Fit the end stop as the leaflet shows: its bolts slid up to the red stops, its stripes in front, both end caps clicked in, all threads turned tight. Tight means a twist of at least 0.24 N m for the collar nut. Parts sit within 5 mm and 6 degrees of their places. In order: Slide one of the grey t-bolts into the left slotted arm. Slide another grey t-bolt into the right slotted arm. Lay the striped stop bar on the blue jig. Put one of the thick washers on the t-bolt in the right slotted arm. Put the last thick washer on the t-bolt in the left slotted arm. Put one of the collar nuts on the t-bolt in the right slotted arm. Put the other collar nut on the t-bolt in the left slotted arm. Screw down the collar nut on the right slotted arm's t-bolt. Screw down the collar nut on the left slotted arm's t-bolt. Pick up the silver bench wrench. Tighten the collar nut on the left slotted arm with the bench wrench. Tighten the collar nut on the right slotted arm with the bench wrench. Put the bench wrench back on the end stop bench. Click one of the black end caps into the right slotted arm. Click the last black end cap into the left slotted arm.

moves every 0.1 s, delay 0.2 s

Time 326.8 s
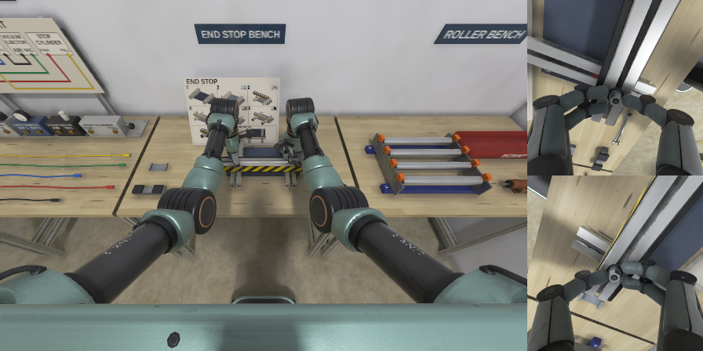C554 R525649377500600500427500568016t500483630i512516631m488516630e538596298 L470649377500600501550501414017t500517630i512484630m488484630e458597297 E500554

R500498498500441499500 L500499499500441499500
R500498499500443499500 L500499498500442500500
R500499499500443500500 L500499498500443500500
R500499499500441500500 L500498498500441500500
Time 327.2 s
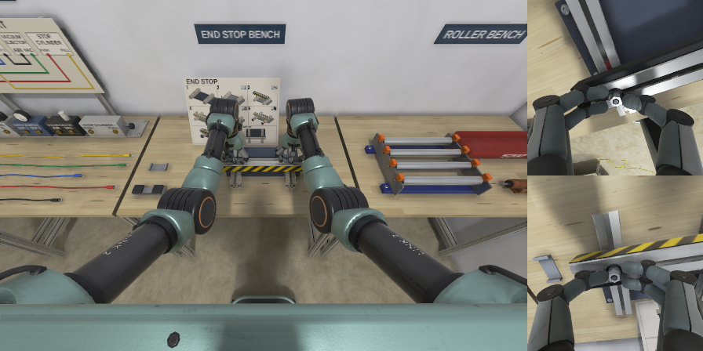C554 R525649377500600500400500492016t500483630i512516631m488516630e538596298 L470650377500600500598500479017t500517630i512484630m488484630e458597298 E500554

R500499498500442500500 L500499498500442500500
R500499498500453500500 L500499499500453500500
R500499498500475500500 L500499499500476500500
L500498499501493500500
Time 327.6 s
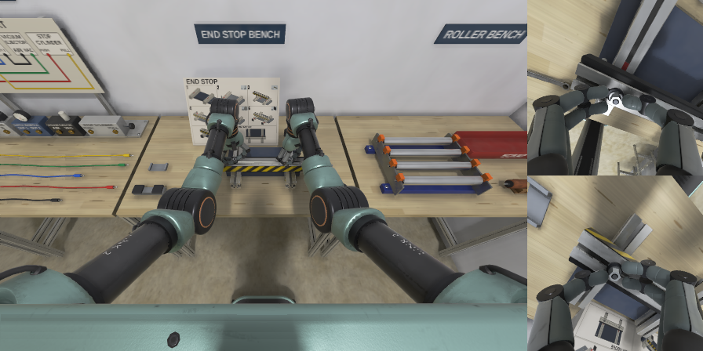C554 R525649377500600500442500418016t500483630i512516631m488516630e538596298 L470649377500600500579500561017t500517630i512484630m488484630e458597298 E500554

hold
L500499498500500500500
hold
hold
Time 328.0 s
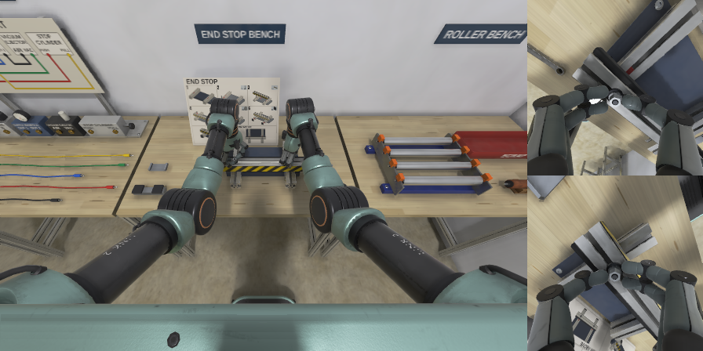C554 R525649377500600500448500415016t500483630i512516631m488516630e538596298 L470649377500600501575499566017t500517630i512484630m488484630e458597297 E500554

R500499499500502500500t500506500i500495500m500495500 L500499499500502500500t500494500i500504501m500505501
R500499499500505500500 L500499499500505500500
R501498499501515500500i500495500 L500499498500515500500i500505500m500505500
R501499498500527500500t500499500i500495500m500495500 L499499498500527500500t500501500i500505500m500506500
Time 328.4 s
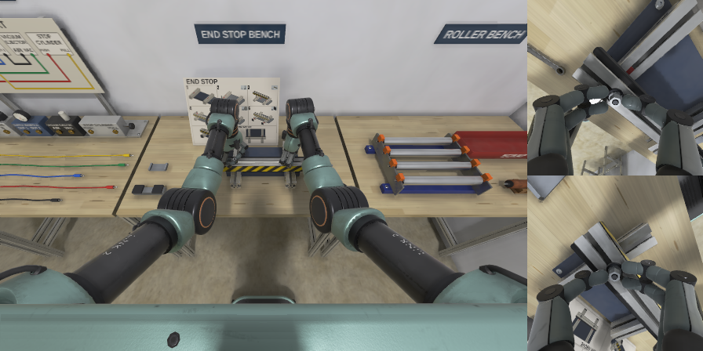C554 R525649377500600500445500416010t500486630i512513631m488513631e538596298 L470649377500600500577500564010t500514630i512486631m488487631e458597298 E500554

R500499498500542500500i500499499m500495500 L499499498500542500500i500506499m500501499
R499499498500553500500t500500499i500499499m500499500 L499499498500553500500i500505500
R499499499500557500500t500505497i500498498m500499498 L500499499501557500500t500497498i500501499m500501499
R500499499500559500500t500507496i500495497m500497497 L500499499501559500500t500495497i500502498m500504498
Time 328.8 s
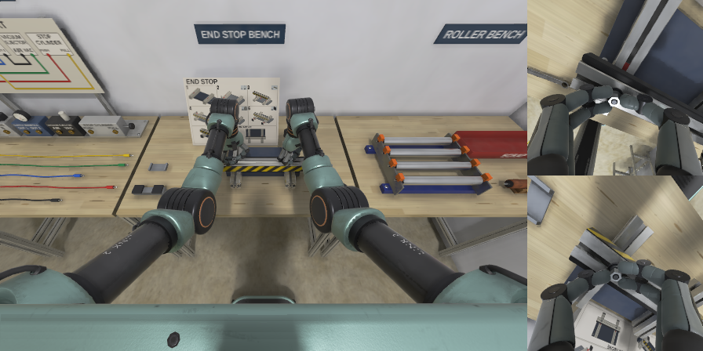C554 R525649377500600500415500447008t500485630i512511631m488509631e538596298 L470649377500600500597500526009t500515630i512490631m488489631e458597298 E500554

R500499499500558500500t500508495i500494497m500496497 L500499498500558501500
R500499498500558500500 L500499498500558501500t500495498i500504498m500505498
R500499498500559500500 L500499499500559500500
R499499498501559500500t500508496 L500499499500559500500t500494497i500504497m500506497
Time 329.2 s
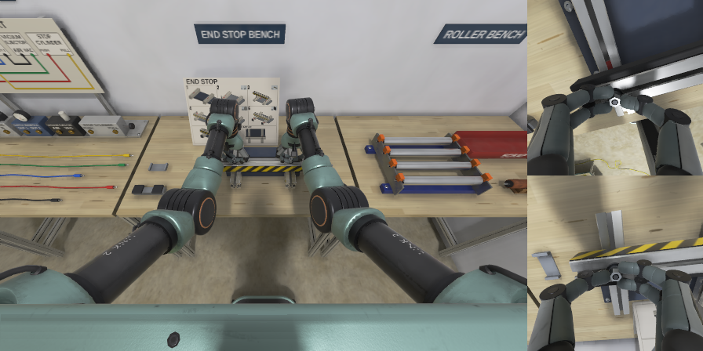C554 R525650377500600500404500526008t500486630i512512631m488510630e538596298 L470649377500600501585501447007t500514629i512490631m488489631e458597297 E500554

R499499499501558500500 L499499499500558500500i500505497
R499498499500559501500 L499499498500559500500
R499498499500558501500 L499499499500558500500t500493496m500507497
R499499499500558500500 L499499499500558501500
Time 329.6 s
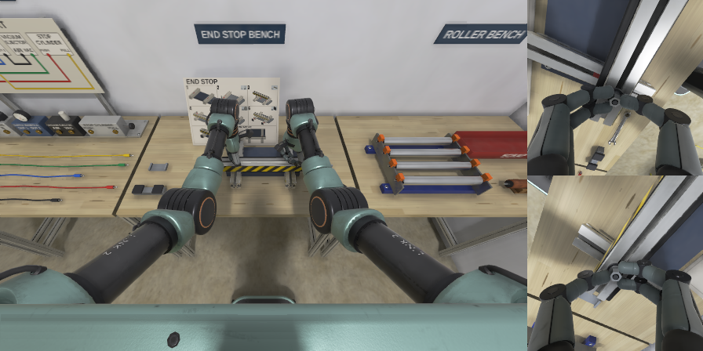C554 R525650377500600500465500594008t500486630i512512631m488510630e538596298 L470649377500600501507501400007t500514630i512490631m488489631e458597298 E500554

R499499499500559500500 L499499499500559501500
R500499500500558500500 L499499498500559500500
R500499500500559500500 L499499499500559500500
R499499500500558500500 L499499499500557500500
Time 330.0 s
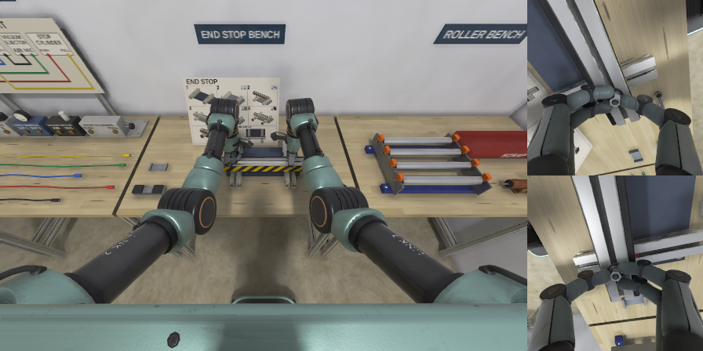C554 R525650377500600500536500593008t500486630i512512631m488510630e538596298 L470649377500600501438500421007t500514630i512490631m488489631e458597298 E500554

R499499499500559500500 L500499499500558501500
R500498500500558500500 L499499499500558501500
R500499500500558500500 L499499499500558500500
R500499499500559500500 L499499499500559500500
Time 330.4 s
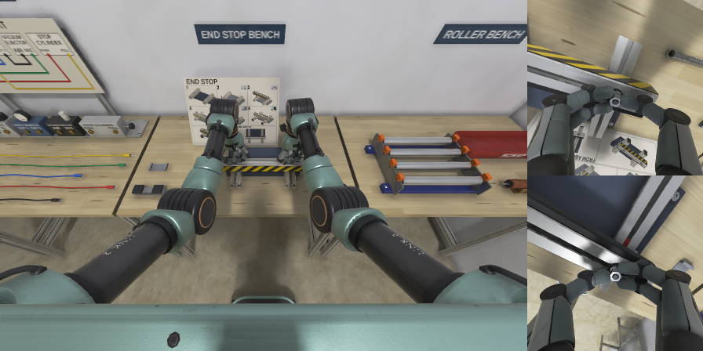C554 R525650377500600500596500527008t500486630i512512631m488510630e538596298 L470649377500600501400500501007t500514630i512490631m488489631e458597298 E500554

R500499499500558500500 L499499499500558501500
R500499499500558500500 L499499499500558501500
R500499499500558500500 L499499499500559501500
R500499499500555500500 L499499499500555500500
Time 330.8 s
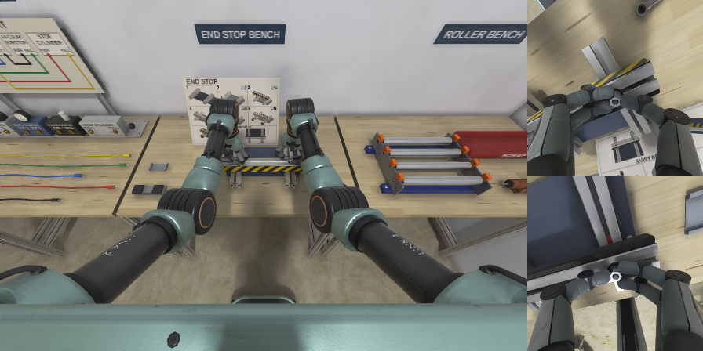C554 R525650377500600500590500456008t500486630i512512631m488510630e538596298 L470649377500600501426500568007t500514630i512490631m488489631e458597298 E500554

R500499499500536500500t500507496m500496498 L499499499500536500500
R500499499500514500500t500506496i500495497m500497498
hold
Rt500507496i500494497m500496498
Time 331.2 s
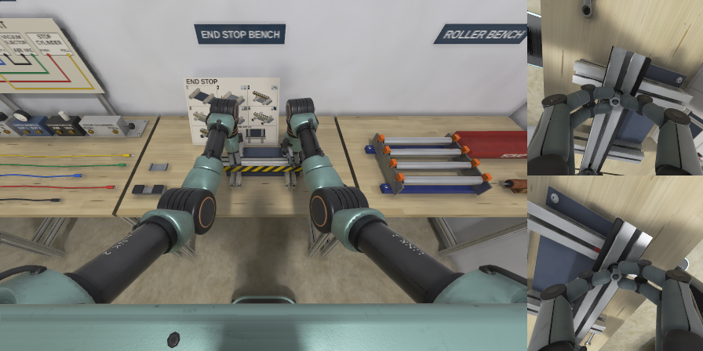C554 R525650377500600500547500412008t500486630i512512631m488510630e538596298 L470649377500600500480500598007t500514630i512490631m488489631e458597298 E500554

Ri500493497m500495498 Lt500494497i500504498m500506497
L499499499500498500500t500498499i500501499m500502499
L499499498500495500500t500501500i500499500m500499500
Rt500508495 L499499498500485500500t500503500i500498500m500498500
L500499498500473500500t500504500i500496500m500496500
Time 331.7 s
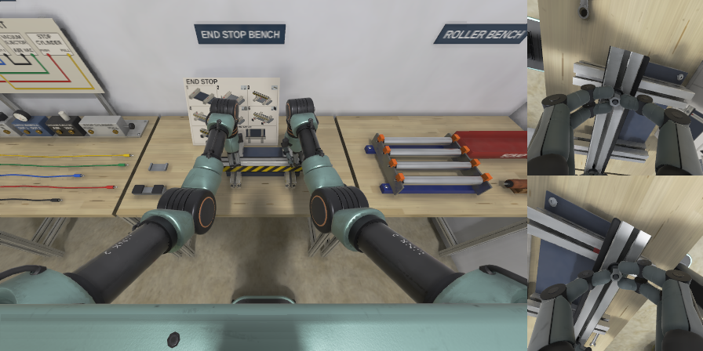C554 R525650377500600500547500412008t500486630i512512631m488510630e538596298 L470649377500600500479500598007t500514630i512490631m488489631e458597298 E500554

L500499499500461500500t500504500i500495500m500496500
L501499499500453500500t500502500i500495500m500496500
L500499499500449500500t500500499
L500499498500449500500t500499500
